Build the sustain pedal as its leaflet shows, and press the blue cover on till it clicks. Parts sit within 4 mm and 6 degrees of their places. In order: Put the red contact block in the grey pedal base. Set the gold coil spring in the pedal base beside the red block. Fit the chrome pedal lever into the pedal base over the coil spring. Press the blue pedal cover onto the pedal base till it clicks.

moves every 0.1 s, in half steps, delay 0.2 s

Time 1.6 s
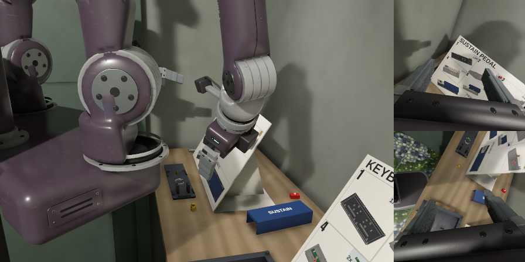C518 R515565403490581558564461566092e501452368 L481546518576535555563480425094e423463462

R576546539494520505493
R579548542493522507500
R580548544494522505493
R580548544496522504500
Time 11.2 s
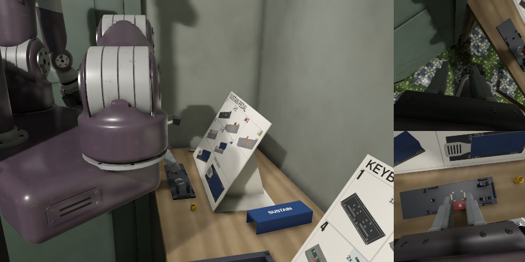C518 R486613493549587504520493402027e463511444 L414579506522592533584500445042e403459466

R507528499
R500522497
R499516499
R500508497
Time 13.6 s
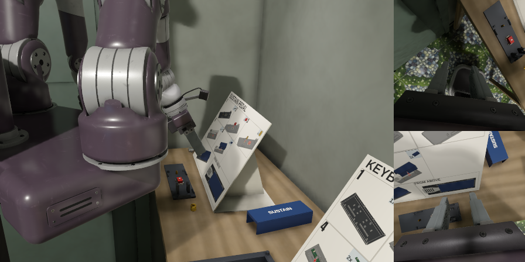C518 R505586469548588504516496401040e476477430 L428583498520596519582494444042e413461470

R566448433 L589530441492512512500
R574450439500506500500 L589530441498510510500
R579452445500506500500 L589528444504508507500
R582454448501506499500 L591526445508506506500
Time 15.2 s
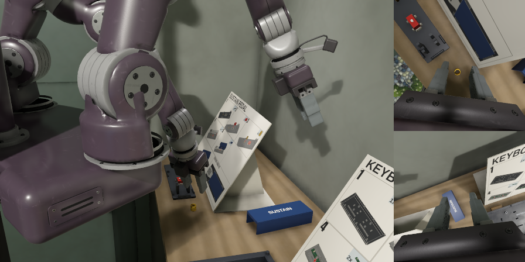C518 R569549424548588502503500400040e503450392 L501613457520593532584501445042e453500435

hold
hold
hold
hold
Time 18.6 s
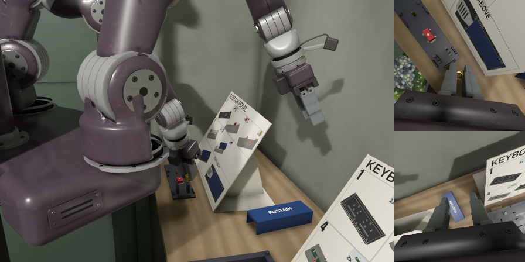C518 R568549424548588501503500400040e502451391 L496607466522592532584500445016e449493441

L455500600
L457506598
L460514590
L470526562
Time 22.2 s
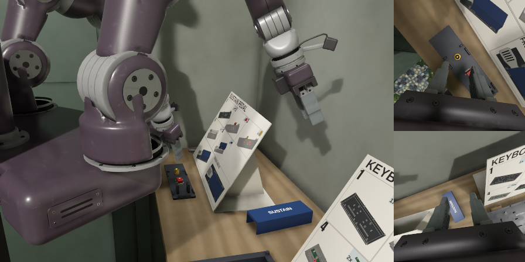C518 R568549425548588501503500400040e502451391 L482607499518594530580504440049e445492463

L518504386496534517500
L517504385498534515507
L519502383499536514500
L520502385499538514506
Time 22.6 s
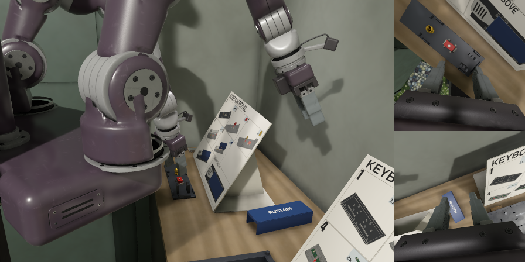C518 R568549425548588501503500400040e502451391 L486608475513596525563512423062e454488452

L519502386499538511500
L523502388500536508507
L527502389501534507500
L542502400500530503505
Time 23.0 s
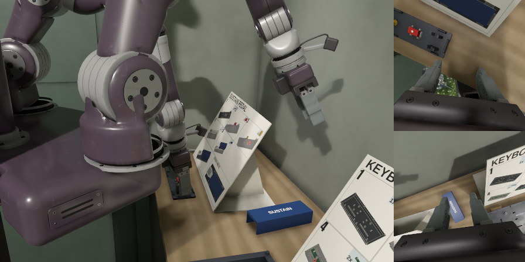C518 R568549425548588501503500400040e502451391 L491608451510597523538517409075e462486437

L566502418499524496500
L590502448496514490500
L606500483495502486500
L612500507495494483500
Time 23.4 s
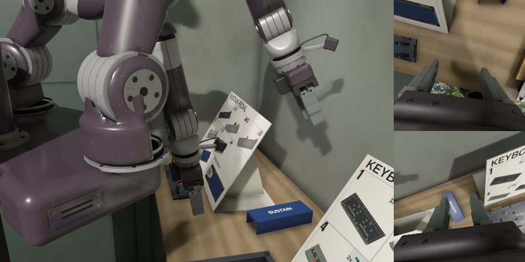C518 R568549424548588501503500400040e502451391 L500608434513597522521519404080e468488423

L612500517495492480500
L614498521495492480500
L615498523494492478500
L615498523494494476500
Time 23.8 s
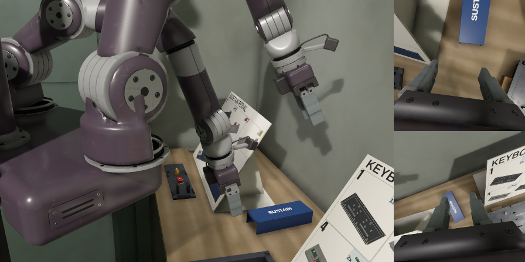C518 R568549425548588501503500400040e502451391 L527609434525595519526513404080e476494424

L614496521496494474500
L599496521496496474500
L577496517497498479500
L549496512498498486500
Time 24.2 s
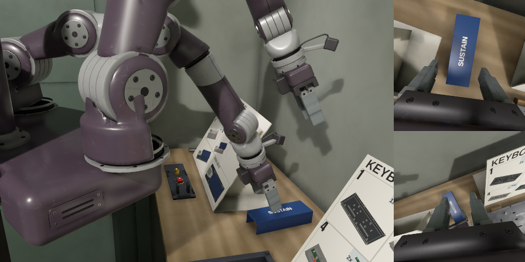C518 R568549425548588501503500400040e502451391 L551609438539591517532505405080e481504428

L521496505
hold
hold
hold
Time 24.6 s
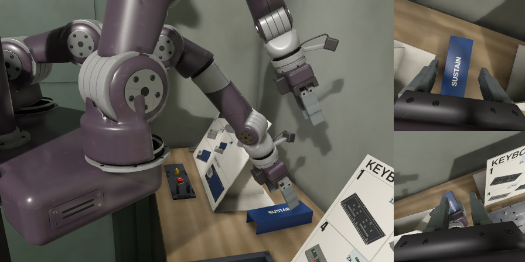C518 R568549425548588501503500400040e502451391 L560609440545588516533501406080e483511430

hold
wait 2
L496498498
hold
hold
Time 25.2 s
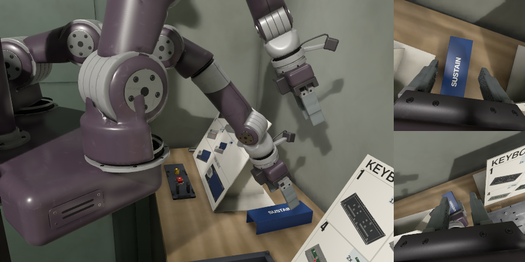C518 R568549425548588501503500400040e502451391 L560609440546587516533501406080e483511430

L497498500
L499502501499500499495
L500520506
L500540508
L500548506500502500500
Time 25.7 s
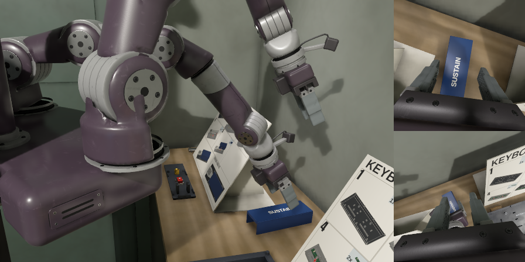C518 R568549424548588501503500400040e502451391 L560609440546587516533500406076e483511430

L500546503
L497536500
L497524500
L497512500
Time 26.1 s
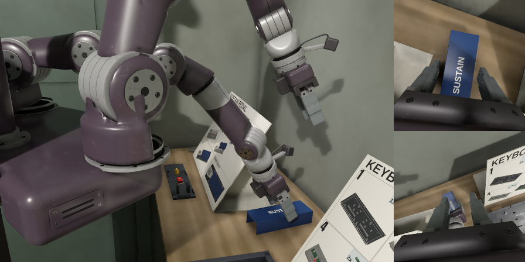C518 R568549425548588501503500400040e502451391 L561620442546588516532500405075e484521431

hold
hold
hold
L497496500500500500460
L497496500500500500460
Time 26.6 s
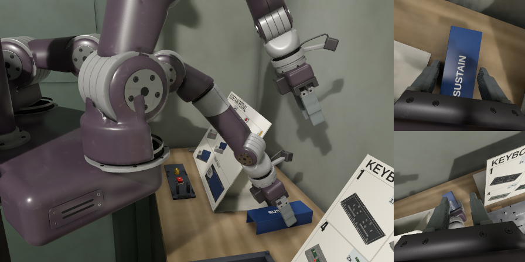C518 R568549425548588501503500400040e502451391 L561623442546587516532500405075e483525431

L497498500499500499460
L497498500499500499490
L497484500500500500490
L497458500500500500490
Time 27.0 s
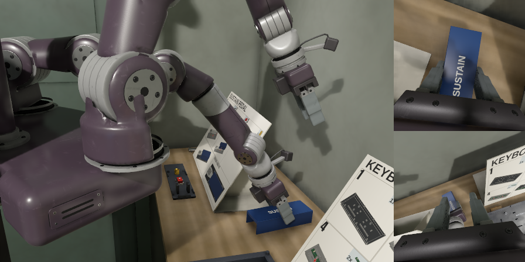C518 R568549424548588501503500400040e502451391 L561623442546587515532499405058e483524431

L486428496
L465412494
L441418489
L412444483501498501500
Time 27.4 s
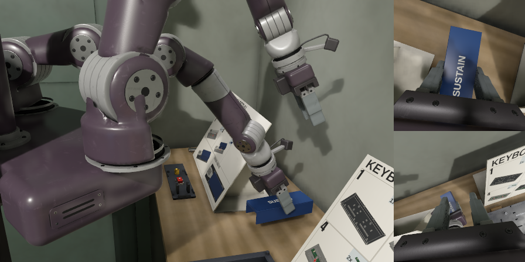C518 R569549425548588501503500400040e502451391 L559612441547587515532499405058e483516431

L398472479503504503500
L401492479502516509500
L416502482504526513500
L433504485505530514500
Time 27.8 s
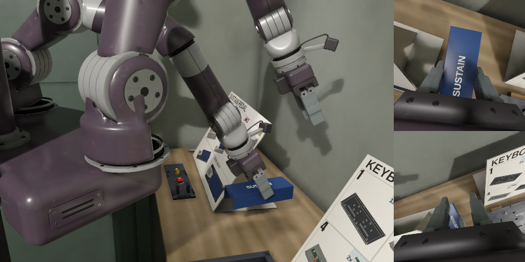C518 R568549424548588501503500400040e502451391 L542602438546587515529501404058e473498429

L444502486504534513500
L448500487502538511500
L445500487502538509500
L444500486501538507500
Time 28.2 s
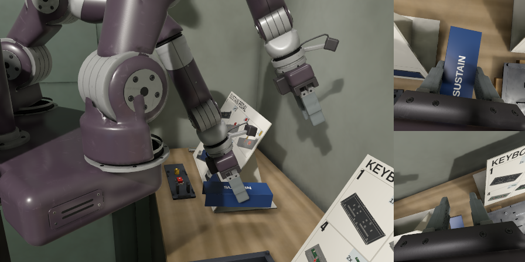C518 R568549425548588501503500400040e502451391 L528602434540591507506505400058e468492429

L444500486501538507500
L444500486500538506500
L446500485498538504500
L444500486498538504500
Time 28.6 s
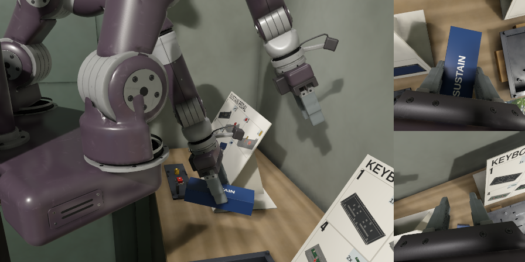C518 R568549424548588501503500400040e502451391 L517603431536593497477506403058e464488431

L444500486498538504500
L444498483498538504500
L446496482497538503500
L446496482496538501500e488490511
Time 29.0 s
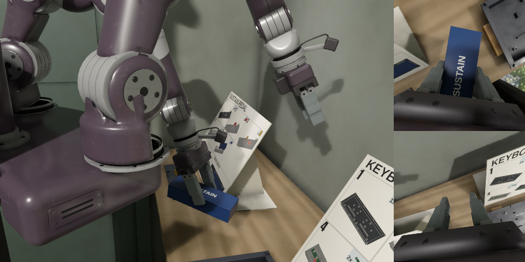C518 R568549425548588501503500400040e502451391 L506603428531594486451504413058e458486433

L446496482496538501500e490490509
L446496482496538501500
L444496480493538501500
L446492479492536500500
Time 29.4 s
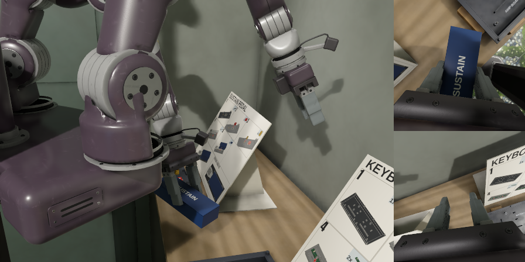C518 R568549425548588501503500400040e502450391 L495602424525594476428501430058e455484435

L447492478493536498500
L447492478493538498500
L449492479493538498500
L449492479492536497500
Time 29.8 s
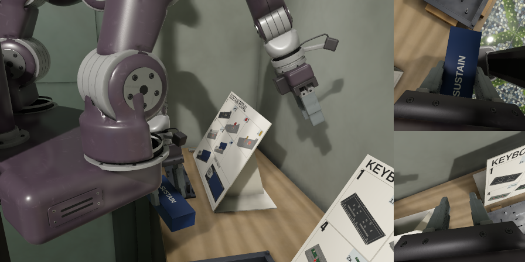C518 R568549425548588501503500400040e502450391 L485601420519592466414499450058e451482436

L450490478492536497500
L450490478492536497500
L456492481493532495500
L465494486494524497500
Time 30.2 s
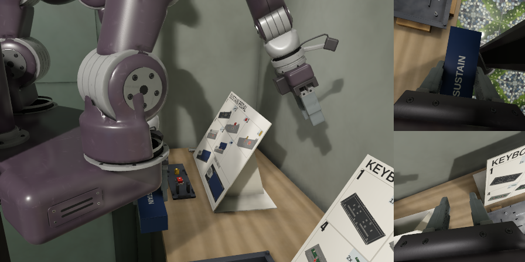C518 R568549425548588501503500400040e502451391 L473599415509589456402499479058e447481437

L478496490496516498500
hold
hold
hold
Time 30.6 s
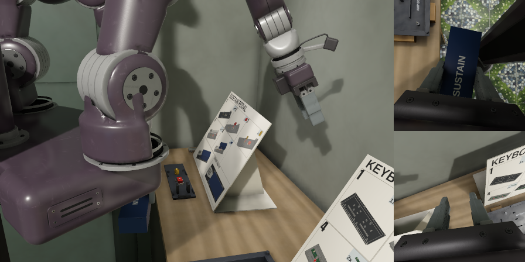C518 R568549425548588501503500400040e502451391 L467598412503587451400501495058e446481437

hold
hold
B503505502
B508515506
B514527510
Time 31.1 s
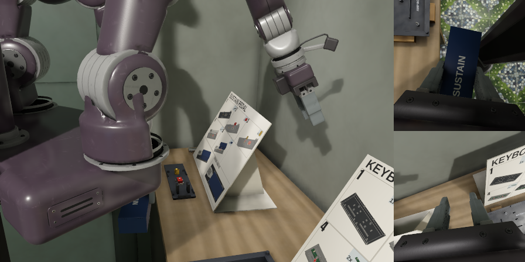C518 R568549425548588501503500400040e502451391 L467598412503587451400501495058e446481437

B519537513
B523545516
B527551518
B529555520
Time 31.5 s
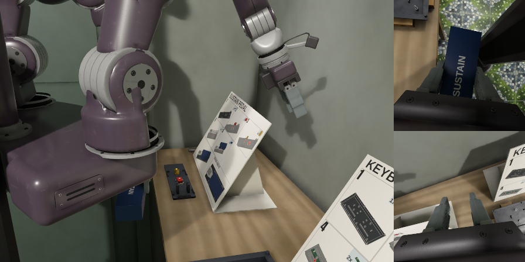C518 R562549442548588503506500400040e498450404 L461598426505587452400501492058e440481449

B529557521
L499498498 B529557521
B528554519
B525549518
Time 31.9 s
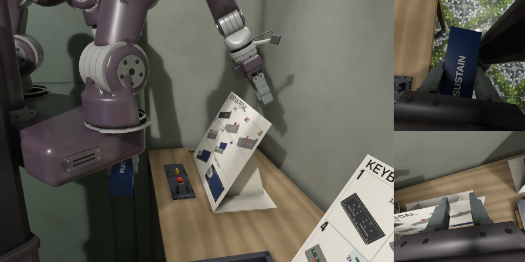C518 R549549476548588506512500401040e487451433 L449598454508587452401501486058e427481473

B522542516
B518534512
B512524508
B506513505
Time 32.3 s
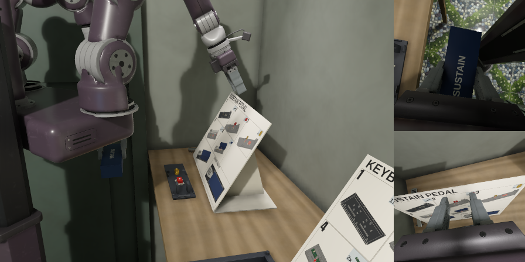C518 R536549501548587508517500401040e476450458 L437598474510587452402501481058e413481495

hold
hold
hold
hold
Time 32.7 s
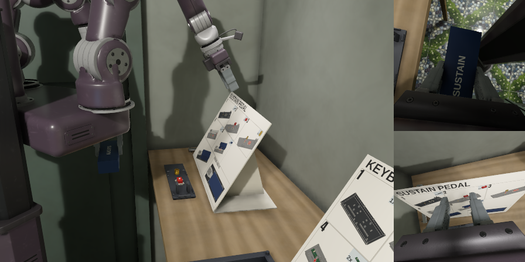C518 R531549509548587509518500402040e472450466 L433598481511587452402501479058e409481502

hold
hold
hold
hold
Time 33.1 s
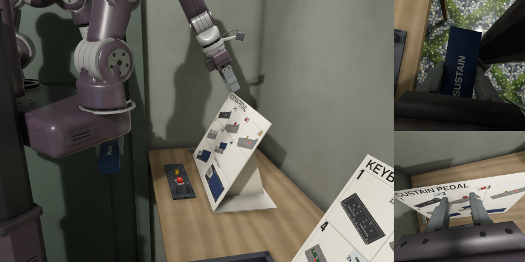C518 R532549509547588509519500402040e472451466 L434598481511587452402501480058e409481502

R489514517
R478532543
R469546563
R464554576
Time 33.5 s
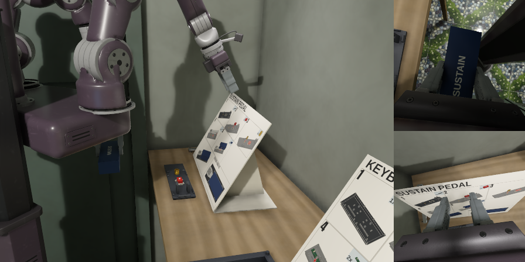C518 R531550511547588509519500402040e472451467 L434598481511587452402501479058e409481502

R461560580
R460562581
R460562578
R461560580
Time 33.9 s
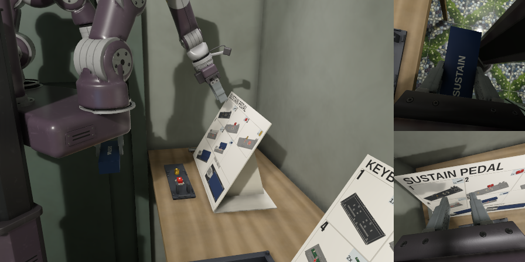C518 R523564528547588508518499402040e473460481 L434598481511587452402501479058e409481502

R460560581
R460560581
R463562582
R464564581
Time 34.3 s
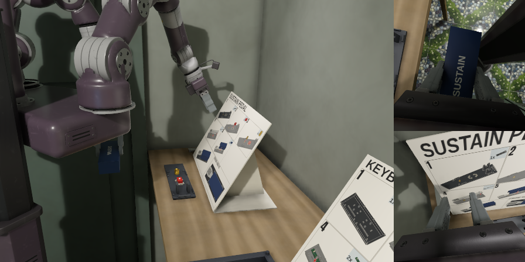C518 R515577546547588508518499402040e471474496 L434598481511587452402501479058e409481502

R473570575
R486578566
R508586552
R524588537
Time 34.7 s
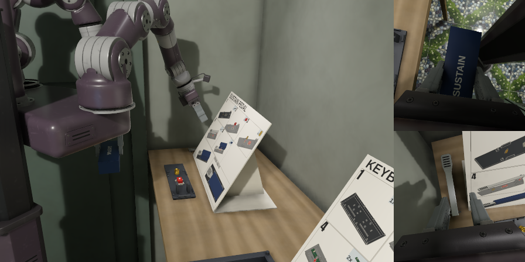C518 R509592563547588508518499402040e468492508 L434598481511587452402501479058e409481502

R529574519
R526550507
R516524502
hold
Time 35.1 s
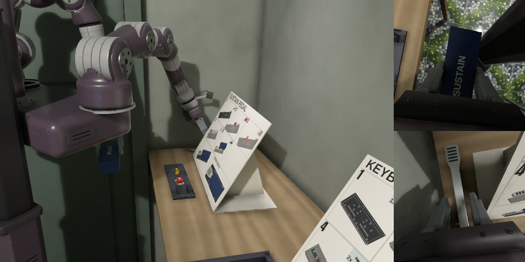C518 R513610570547588508518499402040e470514514 L434598481511587452402501479058e409481502

hold
R499498498502500499500
hold
hold
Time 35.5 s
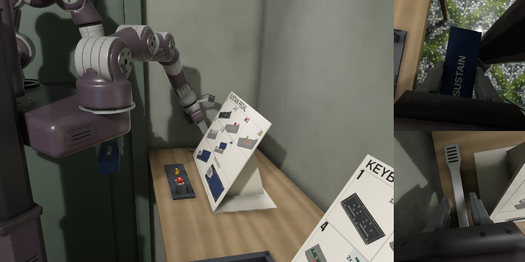C518 R514612570547588509518500402040e471517513 L434598481511587452402501479058e409481502

hold
hold
R499496498
hold
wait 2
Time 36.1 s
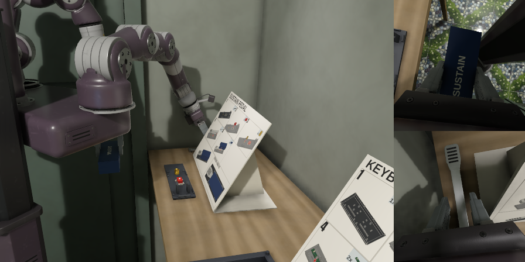C518 R515611570548587509518500402040e471517513 L434598481511587452402501479058e409481502

R498522501
R499546503
R498552501499500498500
R499544498
R499532498
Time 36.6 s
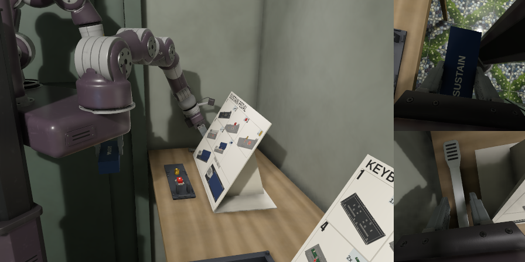C518 R515616570548588509518500402040e471523514 L434598481511587452402501479058e409481502

R499518498
R499508498
hold
hold
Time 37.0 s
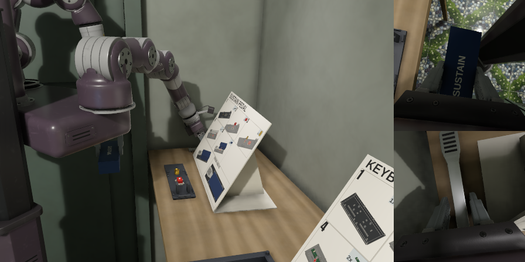C518 R515624571548587508518499402040e471532513 L434598481511587452402501479058e409481502

hold
R499498498500500500460
hold
hold
hold
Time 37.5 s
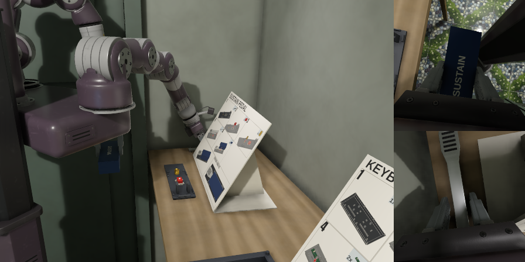C518 R515625571548587509518500402040e471532513 L434598481511587452402501479058e409481502

R493482497
R488456496
R477428491
R464406481500500500500
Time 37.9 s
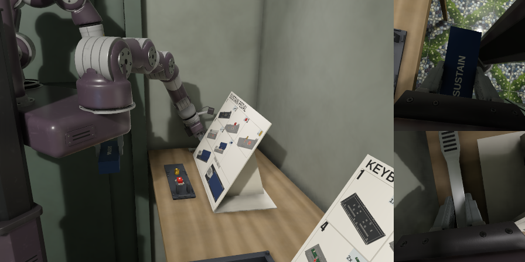C518 R514624570548587508518499402024e471531513 L434598481511587452402501479058e409481502

R448402472500498500500
R437410462497496502500
R441432460493486504500
R455456467489474505500
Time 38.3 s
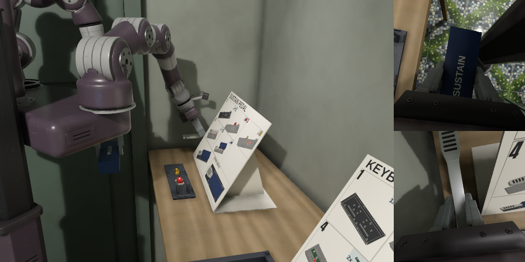C518 R507606567548587510519501402024e467508513 L434598481511587452402501480058e409481502

R466474474488468508500
R472482475488464508500
R475486473490464507500
R479488471491464508500
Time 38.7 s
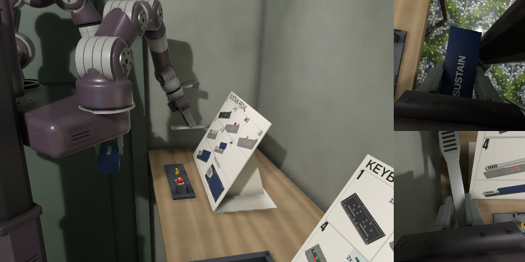C518 R496596560542590512535496407024e463492509 L434598481511587452402501480058e409481502

R479490468491462508500
R481494464491462508500
R484498460494464509500
R485500459495464508500
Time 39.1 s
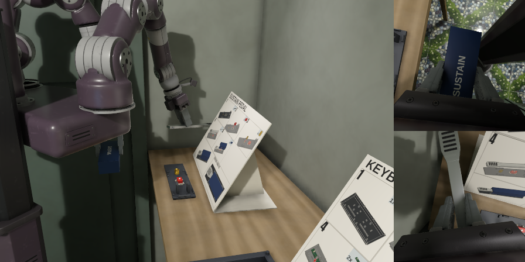C518 R492594555533593516560492421024e463485505 L434598481511587452402501479058e409481502

R489502457495462508500
R490506456497462509500
R494510454498464508500
R495512453500464507500
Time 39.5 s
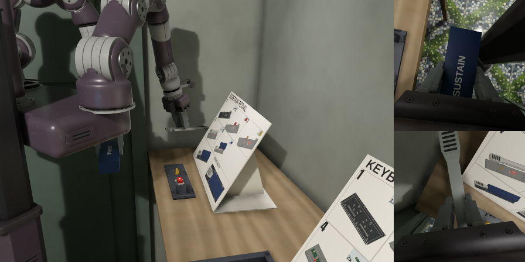C518 R489595546522595520581494441024e466480501 L434598481511587452402501479058e409481502

R496512450503464508500
R495512448504464509500
R494514447505464508500
R496516446508464505500
